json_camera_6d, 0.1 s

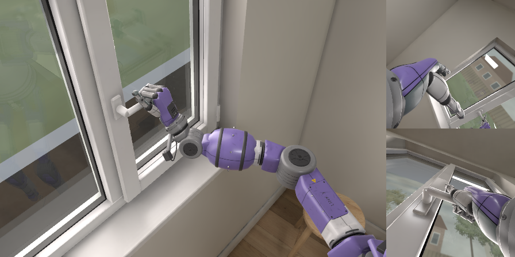R -165 -101 1021, -89 -41 20, 16 -69 -71, 0, tips 64 96 79, 23 40 58, 5 42 53, -12 42 53. L 133 339 407, -40 -61 68, 92 -27 29, 96, tips 15 12 123, 21 -106 124, 4 -106 125, -13 -107 122. Camera 2055, -2 -72 -70
{"right": {"position": [-0.165, -0.101, 1.021], "rotation": [-0.425, 0.599, -0.679, 0.159, -0.689, -0.707], "gripper": 0.000, "thumb": [0.064, 0.096, 0.079], "index": [0.023, 0.040, 0.058], "middle": [0.005, 0.042, 0.053], "ring": [-0.012, 0.042, 0.053]}, "left": {"position": [0.133, 0.339, 0.407], "rotation": [-0.011, -0.740, -0.672, 0.918, -0.273, 0.286], "gripper": 0.096, "thumb": [0.015, 0.012, 0.123], "index": [0.021, -0.106, 0.124], "middle": [0.004, -0.106, 0.125], "ring": [-0.013, -0.107, 0.122]}}

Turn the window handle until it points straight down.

{"right": {"position": [-0.168, -0.104, 1.023], "rotation": [-0.433, 0.595, -0.677, 0.143, -0.696, -0.703], "gripper": 0.000, "thumb": [0.065, 0.096, 0.080], "index": [0.023, 0.041, 0.057], "middle": [0.006, 0.045, 0.053], "ring": [-0.012, 0.043, 0.052]}, "left": {"position": [0.134, 0.339, 0.407], "rotation": [-0.010, -0.740, -0.673, 0.918, -0.273, 0.287], "gripper": 0.096, "thumb": [0.015, 0.012, 0.123], "index": [0.021, -0.106, 0.124], "middle": [0.004, -0.106, 0.125], "ring": [-0.013, -0.107, 0.122]}}
